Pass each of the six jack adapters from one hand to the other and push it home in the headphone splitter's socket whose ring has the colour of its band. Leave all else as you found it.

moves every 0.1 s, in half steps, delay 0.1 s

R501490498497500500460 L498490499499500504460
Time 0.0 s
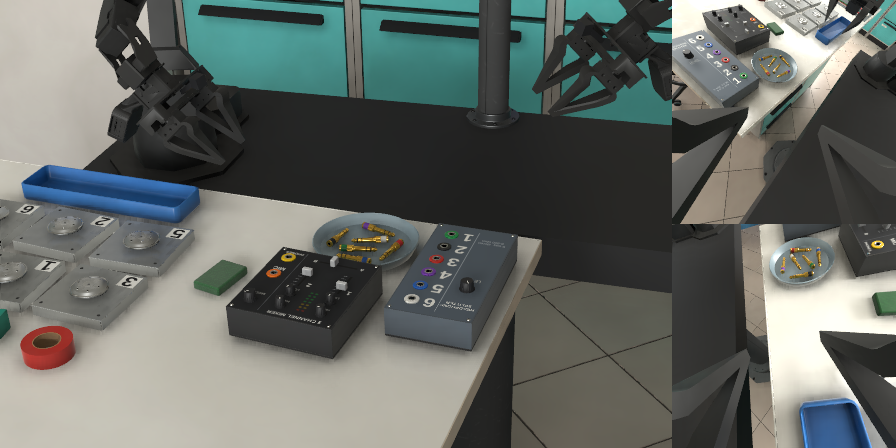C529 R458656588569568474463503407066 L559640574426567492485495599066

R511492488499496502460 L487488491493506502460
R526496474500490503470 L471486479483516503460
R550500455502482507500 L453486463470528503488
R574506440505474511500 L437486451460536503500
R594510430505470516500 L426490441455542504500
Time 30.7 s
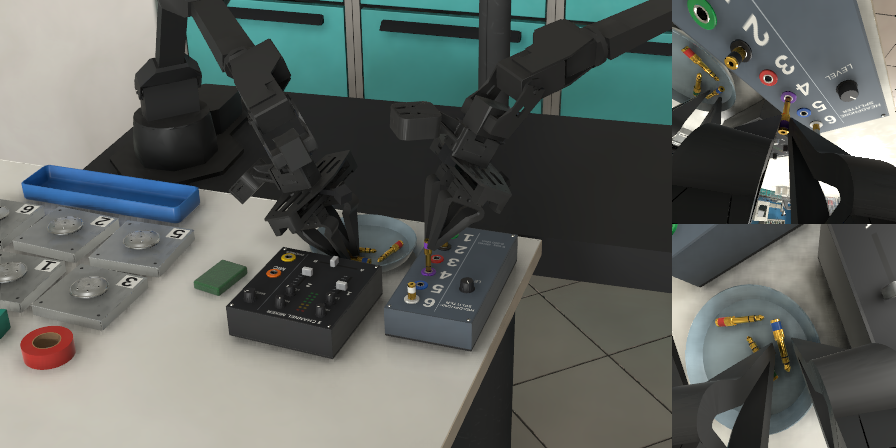C529 R497677549544590492447518417017 L519661526453587488526500404008

hold
hold
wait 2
R504450498494500495500 L499508502
R506408495488500493500 L502518501
R511384495482506484500 L502522501
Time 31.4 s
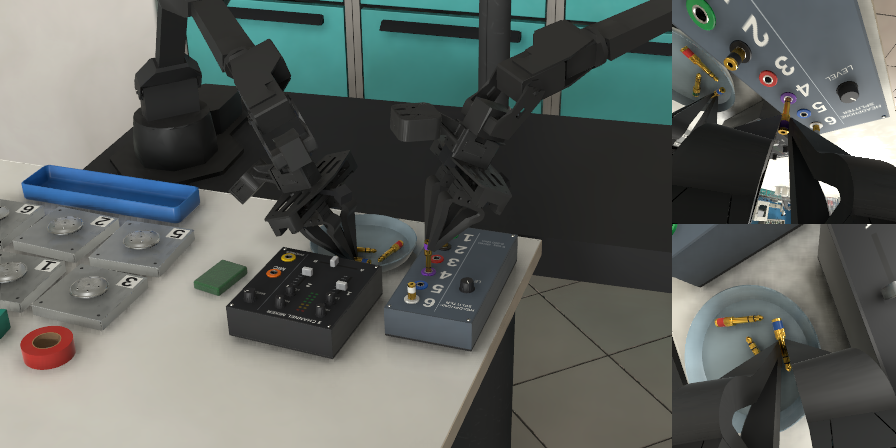C529 R497676549544590492447519418005 L519662526453587488526500404008

R519364491473514476500 L502520501500500500518
R531358485462526460500 L500510500500500500500
R536366484457536451500 L498492499499500502500
R540370482452544447500 L492448497496500505500
R540370482452546447500 L485400497495500511500
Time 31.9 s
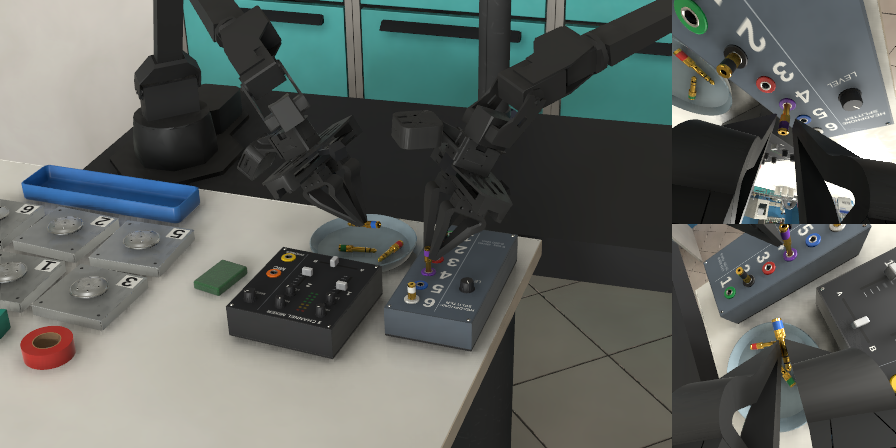C529 R501662547556578473439517423005 L519664526452587488526501404026

R533380485457542457500 L484386495493500512500
R524396491466534465500 L485404497493500512474
R515418496475522477500 L491454499497500508500
L493496500499500502500
L494512501500500500500
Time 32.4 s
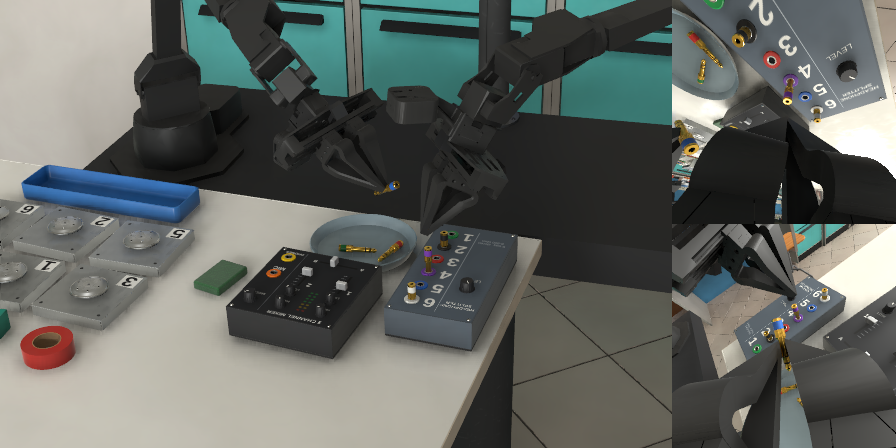C529 R507650544561557446426518435005 L518656525451586487526500404000

L496524502501500498500
L502534501501502496500
R498450506492500494500 L508542503503502492500
L510548503501502491500
L513556502503502490500
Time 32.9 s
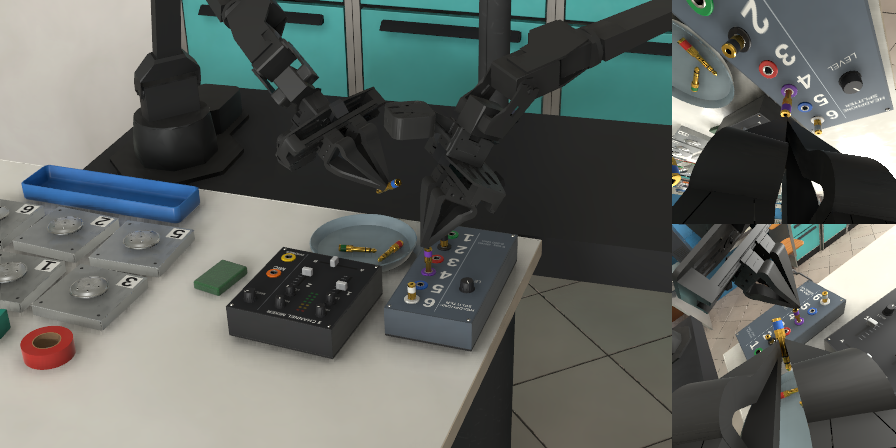C529 R507650543562556444425519436005 L518661525453587488526500403000

L510560503
L510560503
L508554503503500492500
L508548503
hold
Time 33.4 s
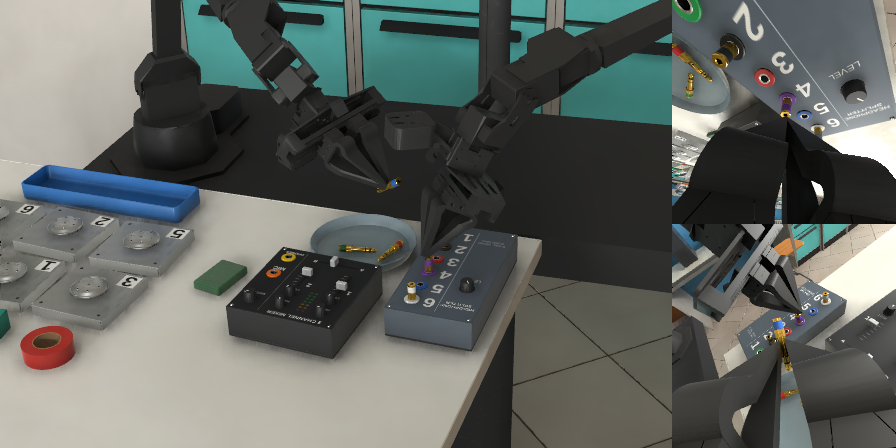C529 R507650543562556444425519436005 L518664525453587487526500403000

hold
L505476504505496504524
L501416506508488516500
L502396521526474526500
L500380530540458537500
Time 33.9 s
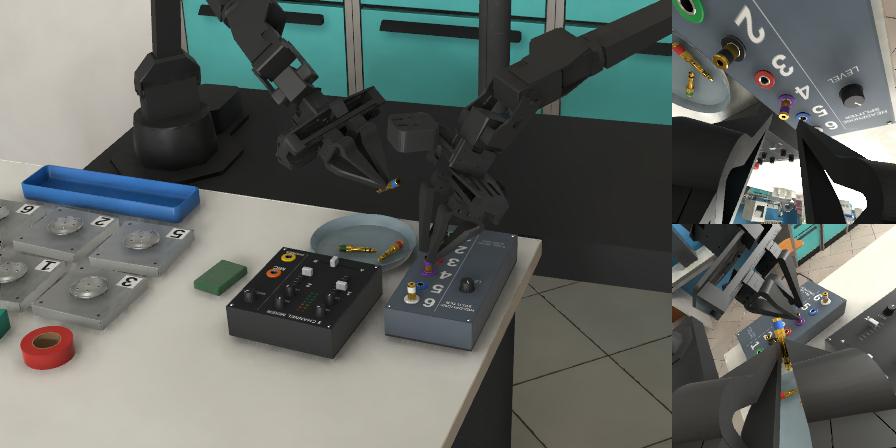C529 R507650544562556444425519436005 L518663527452587490531506405024

L502374534553446543500
L506388539564442542500
L507396542569440541500
L507398542573440539500
L507398542574442537500
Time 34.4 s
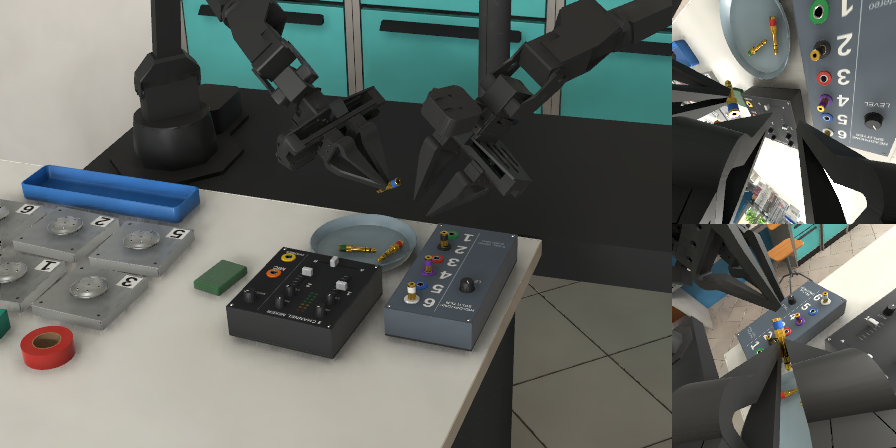C529 R507650544562556444425519436005 L518651533438578502555546431024

L505406541574446534500
L491440536561458525500
L482474529545470516500
L481488519
L485492514512492507500
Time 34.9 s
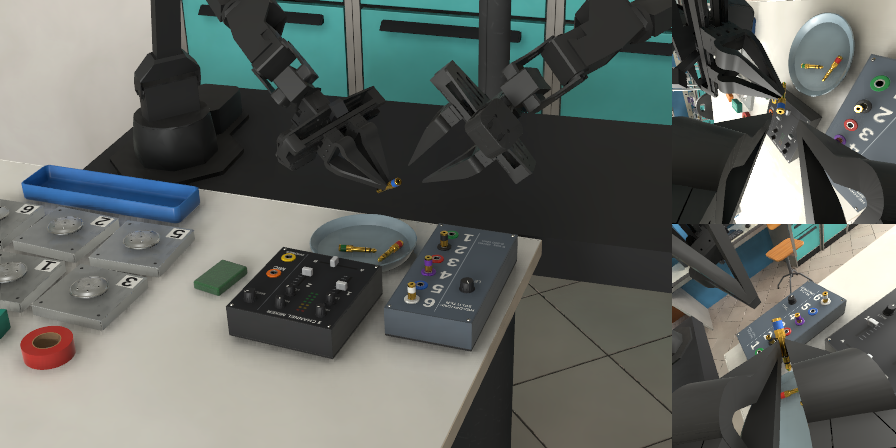C529 R507650544562556444425519436005 L517644539425565512562575477024

L491494509
hold
hold
L488496503499500504500
L475498504
L468504506498500506500
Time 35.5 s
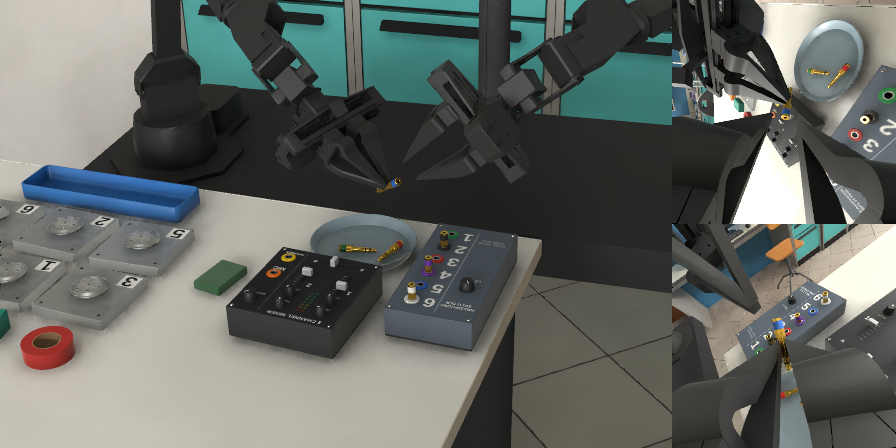C529 R507650544562556444425519436005 L515644540424564513561577481024

L464504506
L466498505
L473492503498500506476
L482486501
hold
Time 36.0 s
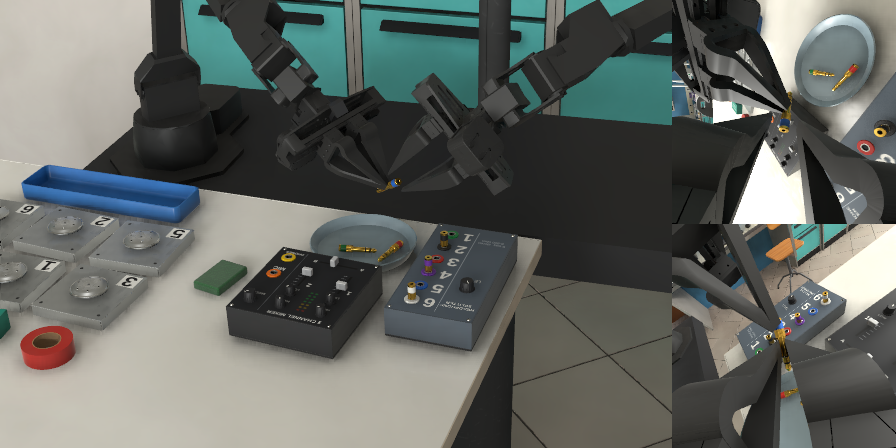C529 R507650544562556444425519436005 L511648541424564513561577481008

hold
hold
R501452506
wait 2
R501452506491500496515
hold
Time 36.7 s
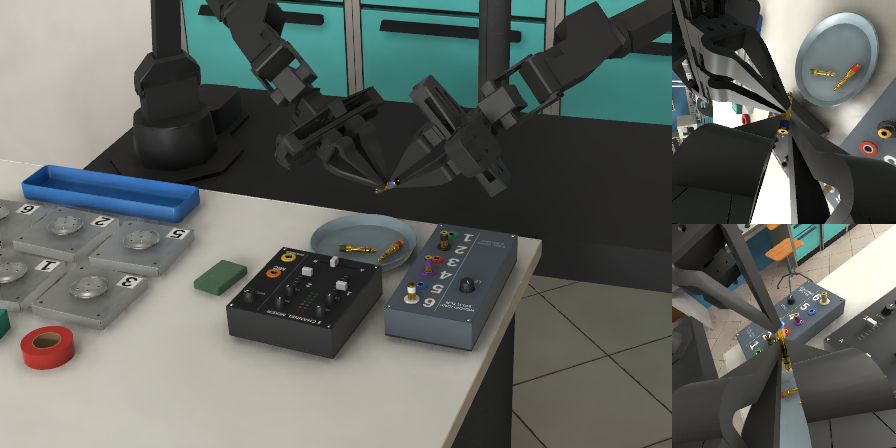C529 R507650543562556444425519436010 L510648541424563513561577481008

hold
hold
R489448512492498497500 L499464492495502506500
R474438526491498499500 L513436479489504509500
R469444532489486512500 L519438464475512504500
R482468529484466533500 L518466451458522497500
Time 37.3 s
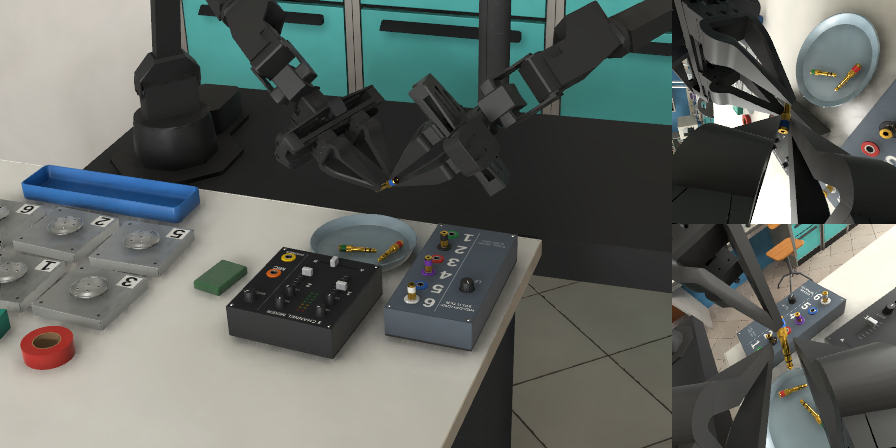C529 R506649545562556445426518435020 L511648541424564513561577479008

R499492524478448551500 L513484445441532492500
R512502521474436563500 L510498443432542488500
R518512516475432568500 L507508443427546484500
R521520515475432571500 L507504443427548481500
R519520514477432572500 L507500446425550480500
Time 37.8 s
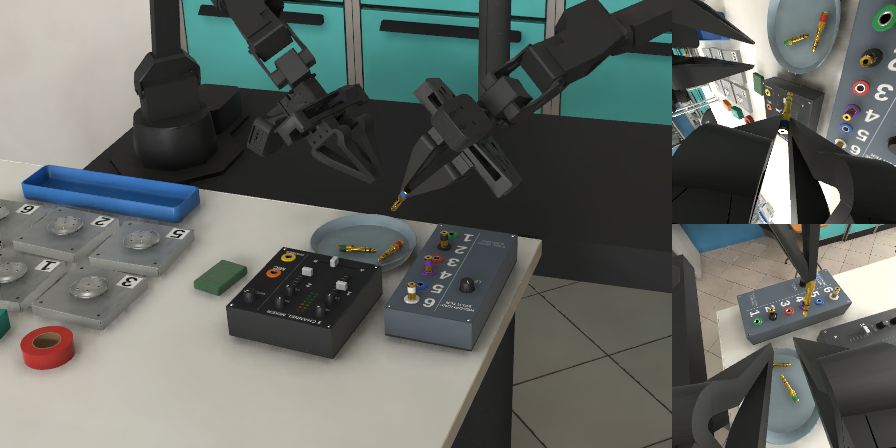C529 R505651550556572459453486413020 L514649531432573505556555438008

R519518514476432574500 L507500446428550477500
R518518513479432576500 L505502449431548476500
R519518511479434576500 L503506455439544478500
R517518510482438579500 L502512467454534481500
R517516510481440580500 L501522478471522489500
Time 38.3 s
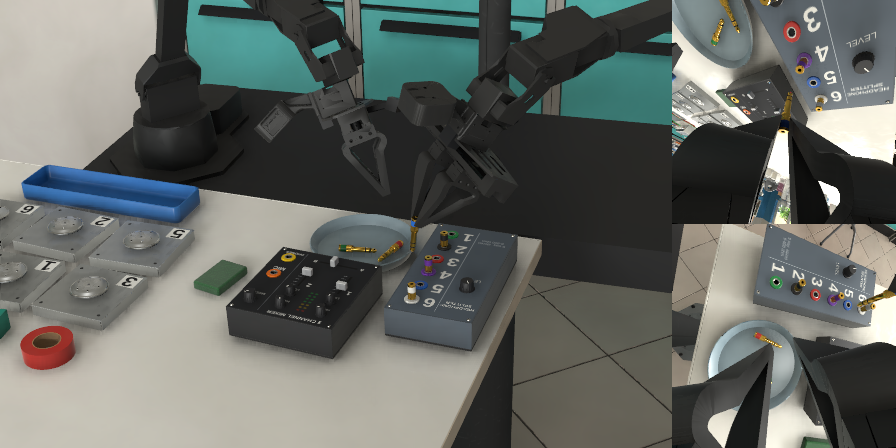C529 R508658553530590469509465407020 L516653521445583489536512407008

R517516510484442583500 L500522490
R517516510485444585500 L498512496
R517518510486450587500
R517520510486454587500
R514522505488464578500
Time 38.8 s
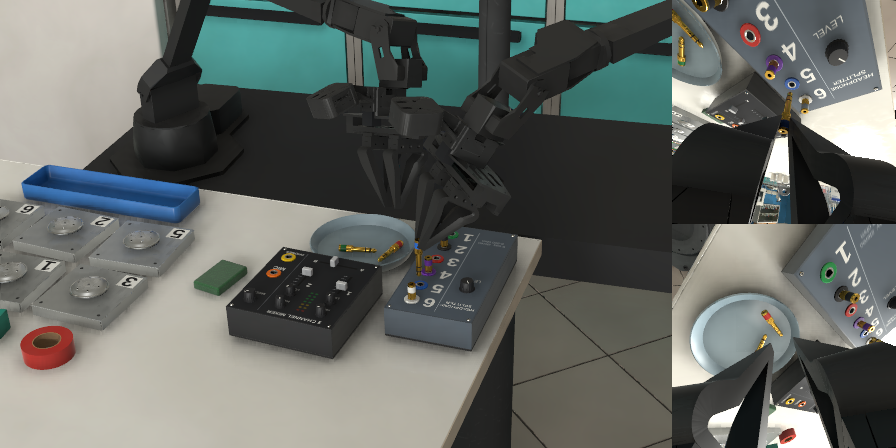C529 R510665556489593465560478423020 L516657519447584486530503405008

R504526495489476556500
R497520488492486534500
R495508486494494515500
hold
hold
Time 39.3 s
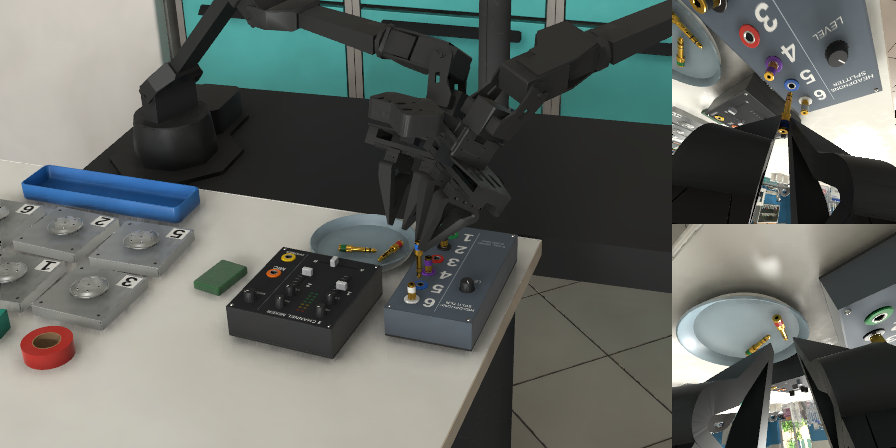C529 R510672556465584459574498433020 L516657519447584486530503405008

R502482494
R497490490 L497494500
R487504483497500500500 L499500502499500502500
R479518475 L500504500
R473528473 L500508500
R478528476 L498508499
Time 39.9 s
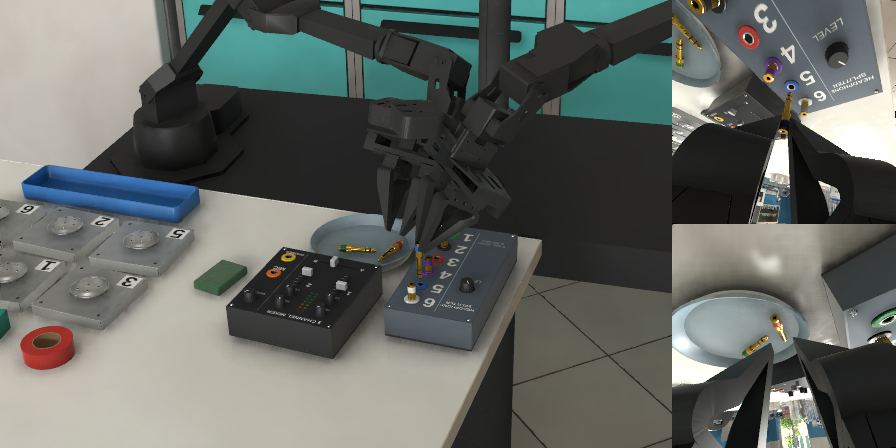C529 R509674554465584458574498433020 L516658519447584486530503405008

R483520483 L500510497
R491510489 L500510497
hold
R496496495
hold
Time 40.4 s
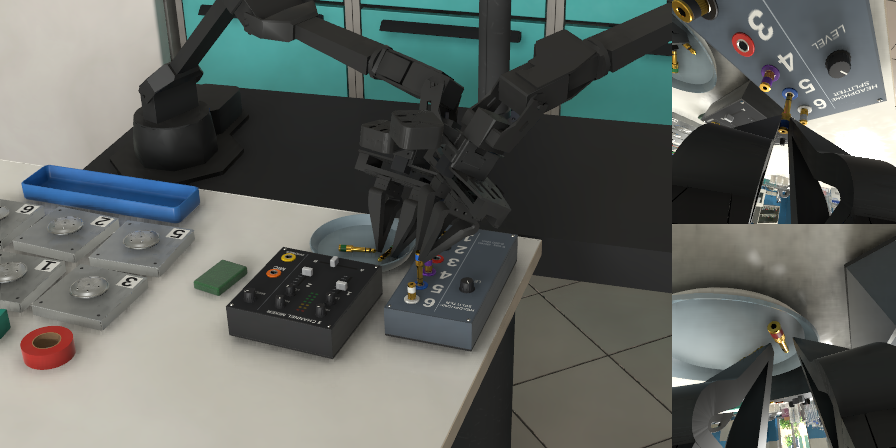C529 R507679551464584458574498433020 L516661519448584486530503405008

hold
R495494496498502499480
hold
hold
hold
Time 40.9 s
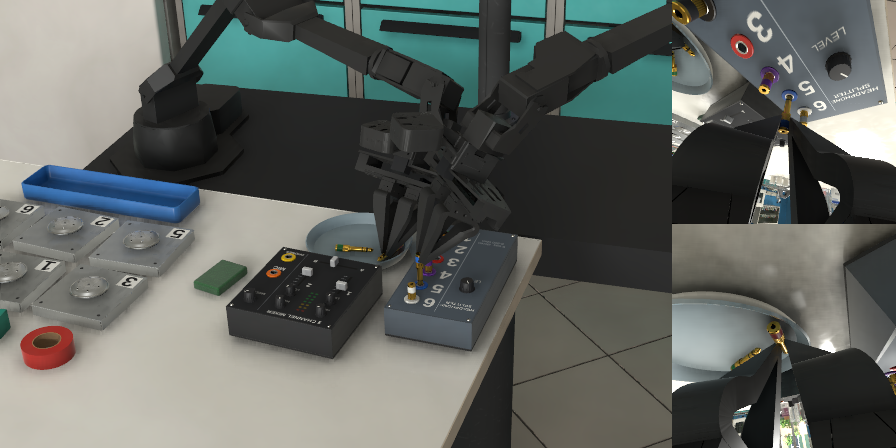C529 R507679551464583458574498433005 L516661519448584486530503405008

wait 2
L500506500
L502518501500500500500
L502522501
R497494498 L502522501500502500518
L502514501
L498494499499500502500
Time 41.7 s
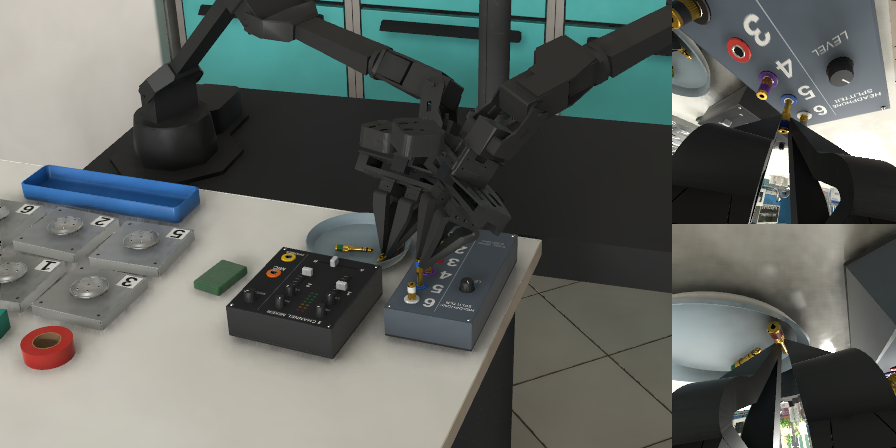C529 R507679551464583458574498433005 L516664519448584486529503404025

L494432495496498509500
L490384493492498514500
L488370493
L489386495492500514474
L492434497496500509500
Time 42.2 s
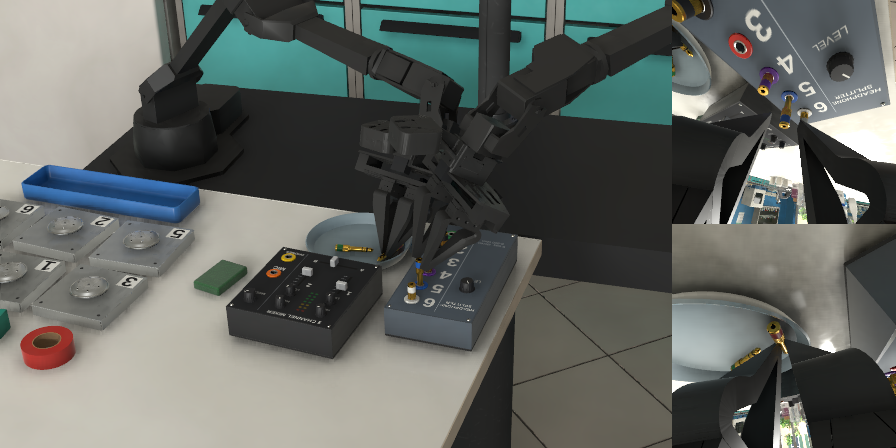C529 R507679551464583458574498433005 L515659519447584486530503405026

L494482498499500504500
L496502499499500502500
L498514499500500500500
L503530500501500496500
L507544500500502493500
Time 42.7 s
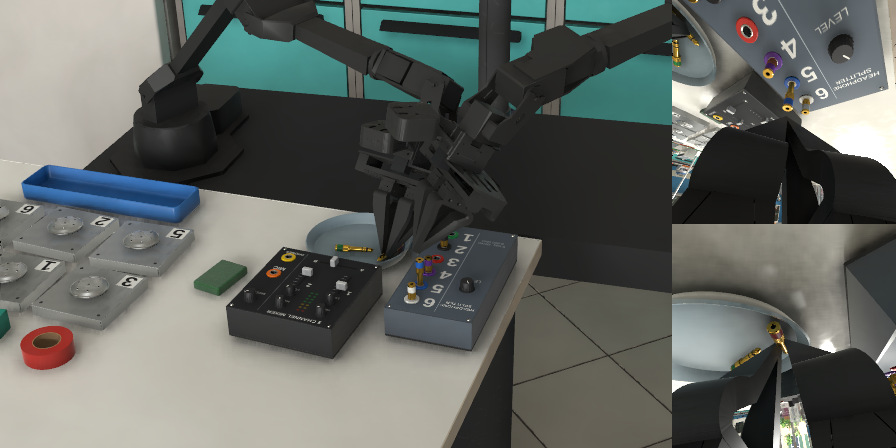C529 R507679551464583458574498433005 L515659519447584486530503405000

L510550503501502491500
L512562504501502488500
L512564504
L510566503503502490500
L508558503
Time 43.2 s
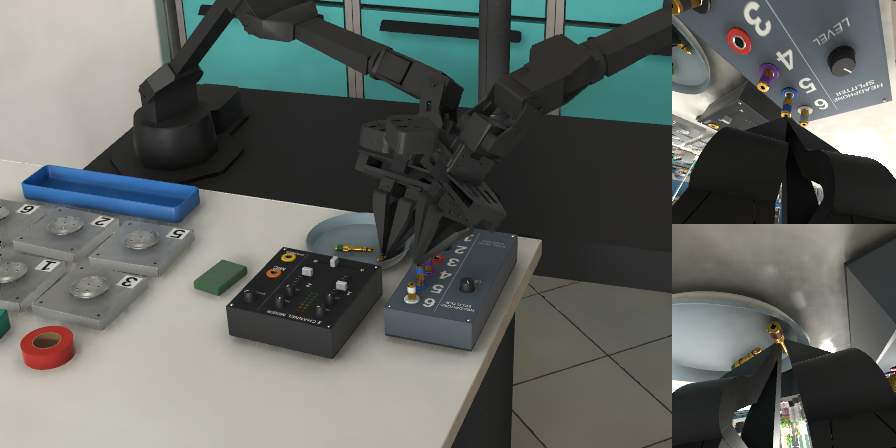C529 R507679551464583458574498433005 L515663519448584486529502404000

L508552503
hold
hold
R498446496495500494500
R499404494492500487500
R498382493498498472500
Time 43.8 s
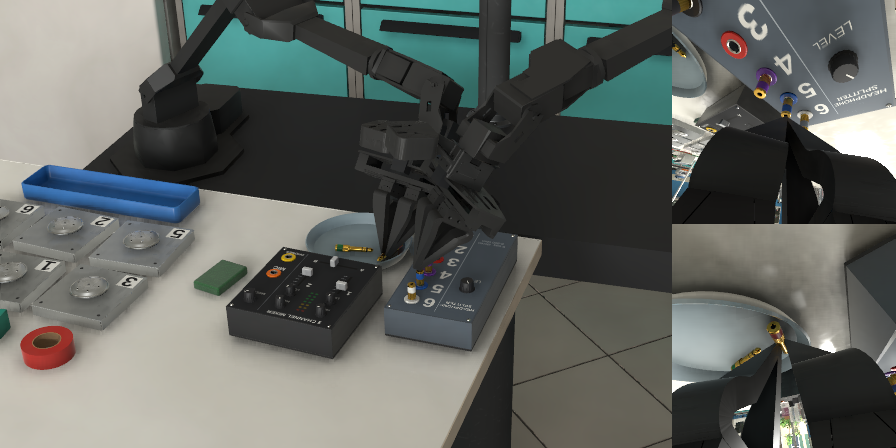C529 R506679551464583458574498433005 L515664519448584486529502404000

R497370488505496452500
R493374482514496431500
R491390479517498416500 L509538504503500492524
R488402479517502409500 L506474509496502499500
R488408479515506405500 L503406517485506507500
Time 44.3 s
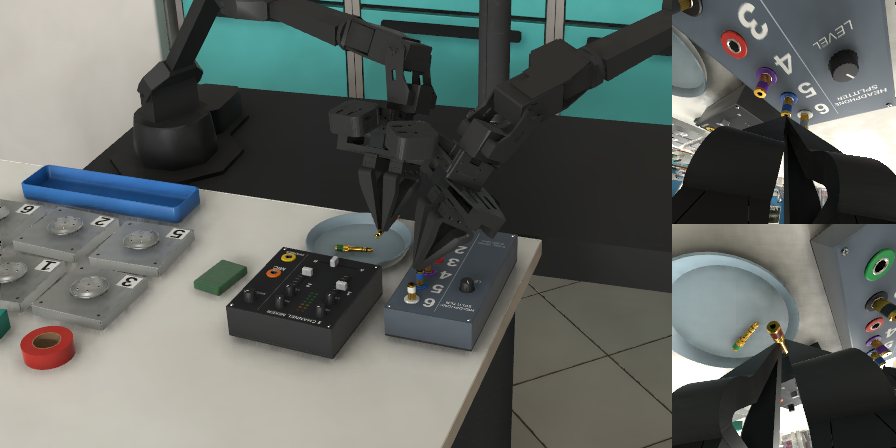C529 R506667550494595469573483434005 L516666519449585486529502404024

R490404480511512404500 L492358549466516510500
R489400477506518403500 L487348585447528508500
R488398479502524405500 L482358613432538505500
R487398478502528410500 L482382630427546501500
R485406479498528424500 L481390635424550502500
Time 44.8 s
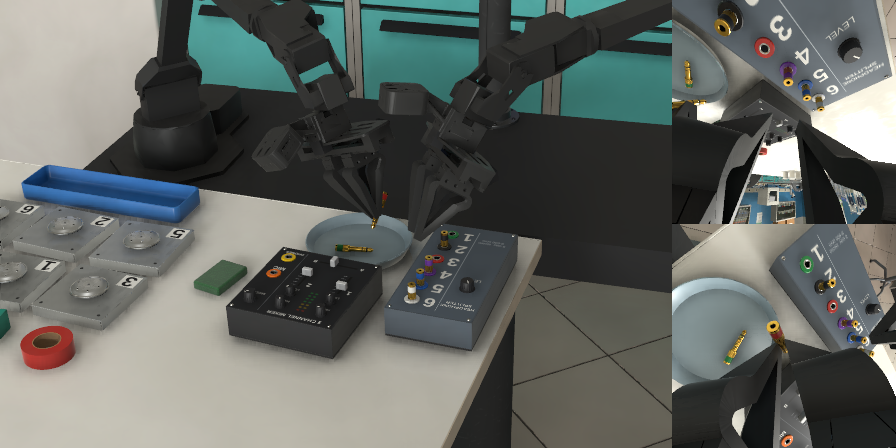C529 R504659546547586479547455424005 L514654530449582473515478404024

R486416485496526440500 L482396630428550504500
R491428491494518461500 L474432603442542505500
L469472569460530503500
R497444500 L475490534476518502500
L485494514
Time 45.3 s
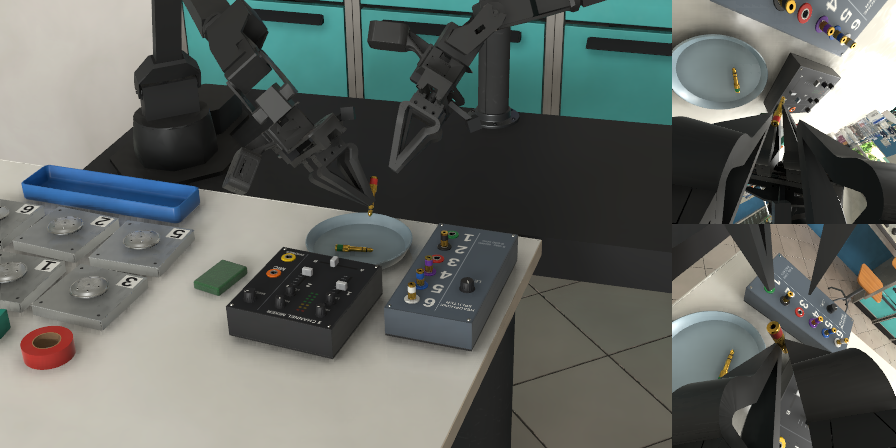C529 R503654543567569474522447418005 L509646550442570459489443418024

hold
hold
L489496495496500505500
L479496487497500508500
L473502483496500509500
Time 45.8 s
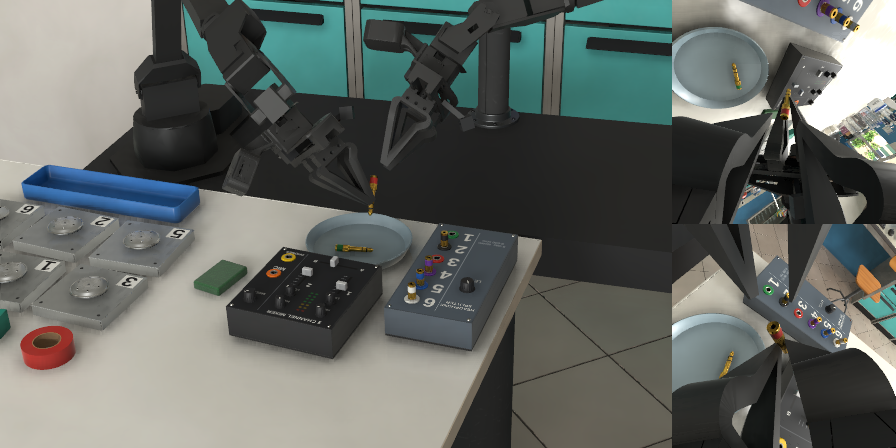C529 R503654543567569473522447418005 L508647550441569458487440421024

L473502480
L474496481497500508500
L481492486498500506476
L485486489
hold
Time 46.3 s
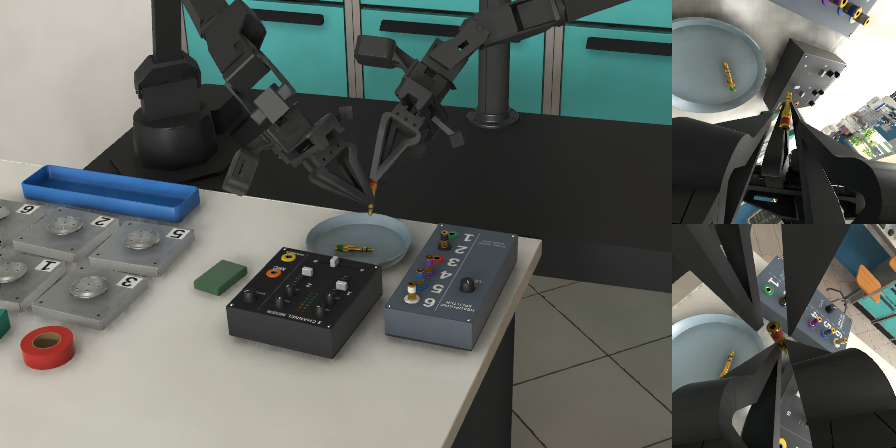C529 R503654543567569473522447418005 L504651548440567457487439422009

hold
hold
hold
R502448504489500495515
hold
hold
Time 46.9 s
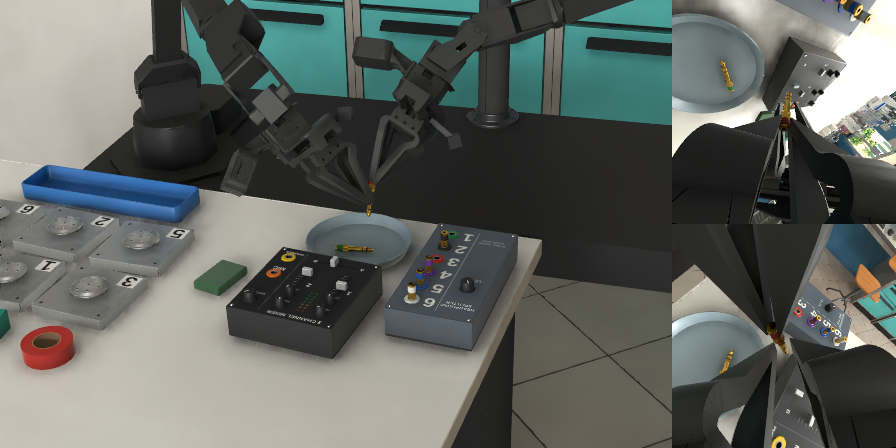C529 R502654543567569473521447418020 L504651548440567457487439422008

R501450506491500496500
R491442509 L500460500501498508500
R475430517490498497500 L511428508505496511500
R465426521480486503500 L530414500521486513500
R463432523465468514497 L552418473542472511500
R473448523449448522500 L569426446561458512500
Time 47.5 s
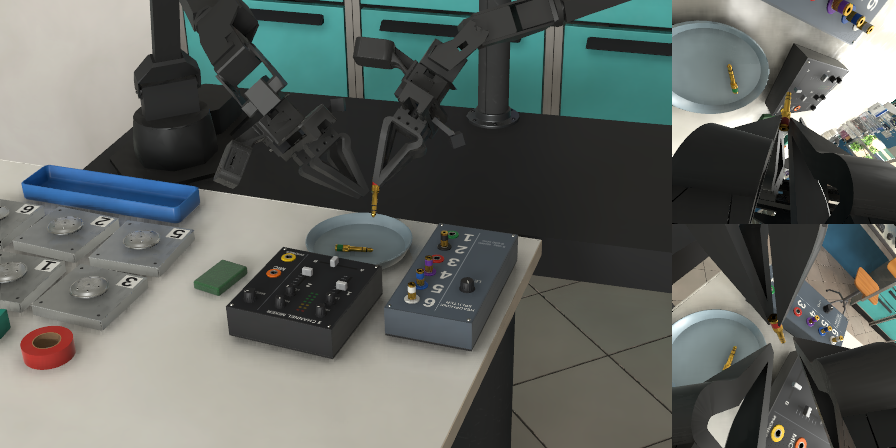C529 R499651545567569474528443422017 L507650548443572461492447416008

R483464523440436528500 L578446423575452510500
R491486523439428530500 L575470421577452509500
R493508522443426530500 L563496427574458507500
R496520522446424530500 L546514444558468505500
R496522522447422528500 L529530464538480506500
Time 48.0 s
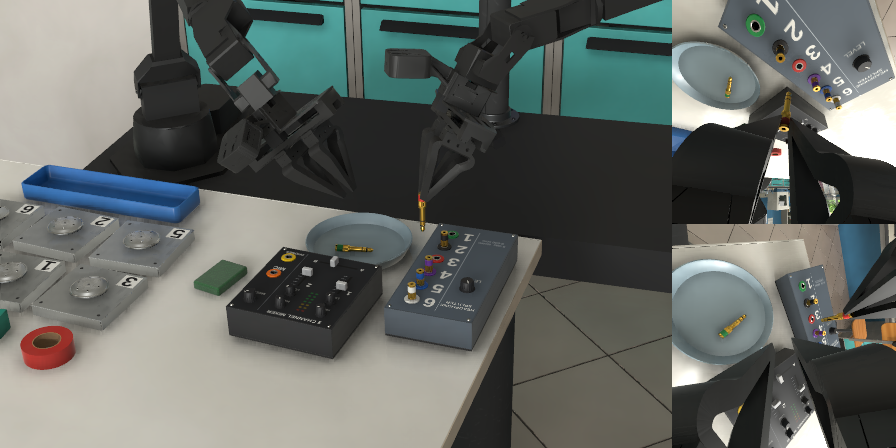C529 R497653548564574478565433464017 L519651536452586481517489402008

R497522520447422528500 L513536482520490503500
R497522518448422527500 L506526495
R497520518448420524500
R497518518449420522500
R497518518449418522500
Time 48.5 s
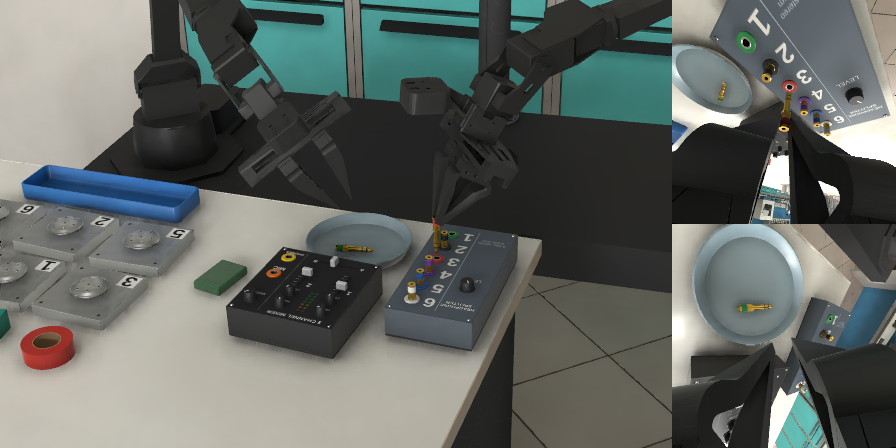C529 R496658551560579484578447534017 L522657533452587490524501403008

R497516518451418523500
R497516518452418522500
R497516518453416520500
R495516516454416519500
R498518516455416517500
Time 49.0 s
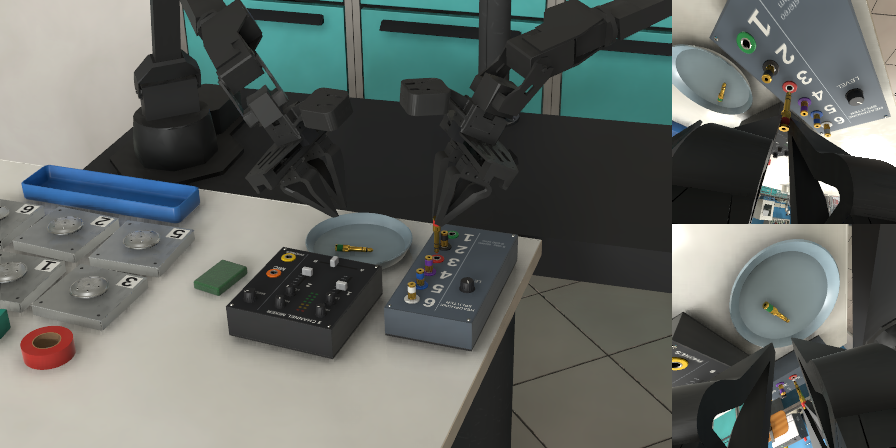C529 R495662554555583490553474581017 L522657533452587490524501403008

R503524512462430514500
R514532505473450510500
R516532502484472505500
R514522498
hold
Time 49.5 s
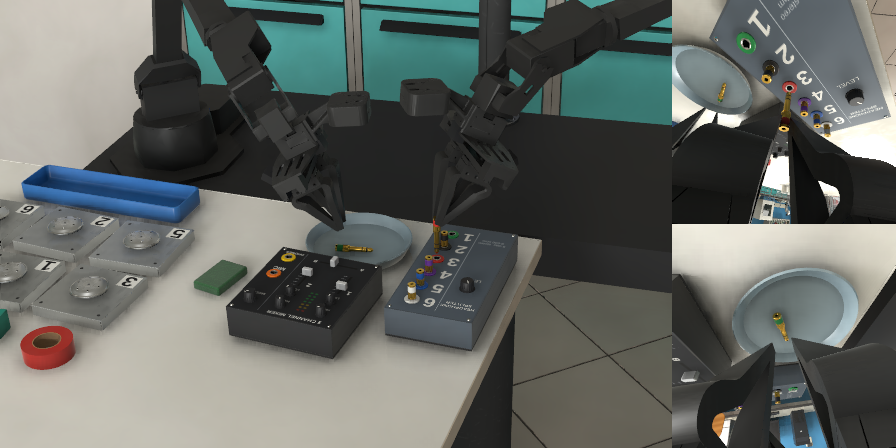C529 R496669555552585493519496598017 L522657533452587490524501403008

hold
hold
R514500495496500499500 L500476500495500506500
R523508489494500498500 L499464502493500510500
R530516490 L500466503
